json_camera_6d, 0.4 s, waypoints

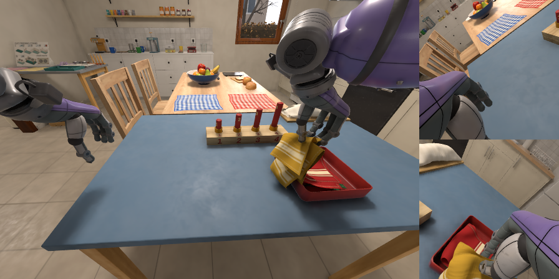R 242 -4 360, -3 82 56, 99 -6 13, 1, tips 17 39 123, 22 55 126, 3 54 125, -13 49 122. L -267 18 349, 0 82 57, 3 57 -82, 60, tips 15 -10 124, 21 -84 126, 4 -84 125, -13 -85 121. Base. Camera 337, 0 -82 -57
{"right": {"position": [0.242, -0.004, 0.360], "rotation": [-0.141, -0.563, 0.815, 0.990, -0.057, 0.131], "gripper": 0.001, "thumb": [0.017, 0.039, 0.123], "index": [0.022, 0.055, 0.126], "middle": [0.003, 0.054, 0.125], "ring": [-0.013, 0.049, 0.122]}, "left": {"position": [-0.267, 0.018, 0.349], "rotation": [1.000, -0.019, 0.024, 0.030, 0.569, -0.822], "gripper": 0.060, "thumb": [0.015, -0.010, 0.124], "index": [0.021, -0.084, 0.126], "middle": [0.004, -0.084, 0.125], "ring": [-0.013, -0.085, 0.121]}, "base": [0.000, 0.000, 0.000]}

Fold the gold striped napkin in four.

{"right": {"position": [0.284, 0.008, 0.371], "rotation": [-0.141, -0.568, 0.811, 0.988, -0.032, 0.150], "gripper": 0.000, "thumb": [0.017, 0.052, 0.118], "index": [0.020, 0.044, 0.122], "middle": [0.004, 0.051, 0.123], "ring": [-0.013, 0.050, 0.122]}, "left": {"position": [-0.267, 0.018, 0.349], "rotation": [1.000, -0.018, 0.024, 0.030, 0.568, -0.822], "gripper": 0.059, "thumb": [0.015, -0.010, 0.124], "index": [0.021, -0.084, 0.125], "middle": [0.004, -0.084, 0.126], "ring": [-0.013, -0.085, 0.121]}, "base": [0.000, 0.000, 0.000]}
